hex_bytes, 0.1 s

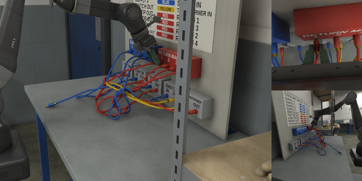R 83 284 1233, 48 85 21, 43 -2 -90, 13. Base. Camera 498, 0 31 95, 100 -1 0

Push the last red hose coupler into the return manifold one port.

82680481780A8367EEFF5800800800
